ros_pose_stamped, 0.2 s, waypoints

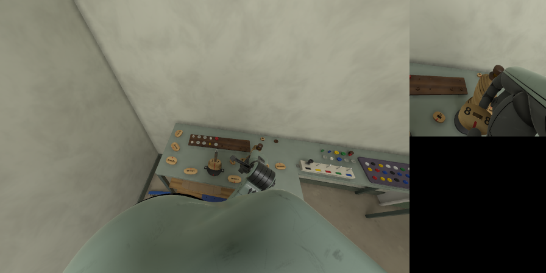R 186 -400 237, 23 3 -97, 16 -99 1, 21, tips 23 28 129, 23 84 130, 8 54 76, -14 52 68. Base. Head -40 54. Camera 86 -47 886, 46 -38 -80, -64 -77 0
pose: {position: {x: 0.1858, y: -0.4002, z: 0.2371}, orientation: {x: -0.990, y: -0.078, z: -0.116, w: 0.007}}
gripper: {position: 0.0213}
thumb: {thumb_x: 0.0226, thumb_y: 0.0284, thumb_z: 0.1289}
index: {index_x: 0.0228, index_y: 0.0838, index_z: 0.1305}
middle: {middle_x: 0.0080, middle_y: 0.0538, middle_z: 0.0761}
ring: {ring_x: -0.0135, ring_y: 0.0517, ring_z: 0.0677}
base: {forward: 0.0000, left: 0.0000, turn_left: 0.000}
head: {pan: -0.691, tilt: 0.936}

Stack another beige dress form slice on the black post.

pose: {position: {x: 0.2349, y: -0.3754, z: 0.2637}, orientation: {x: -0.978, y: -0.170, z: -0.118, w: 0.020}}
gripper: {position: 0.0061}
thumb: {thumb_x: 0.0232, thumb_y: 0.0327, thumb_z: 0.1278}
index: {index_x: 0.0235, index_y: 0.0798, index_z: 0.1293}
middle: {middle_x: 0.0080, middle_y: 0.0539, middle_z: 0.0764}
ring: {ring_x: -0.0135, ring_y: 0.0516, ring_z: 0.0681}
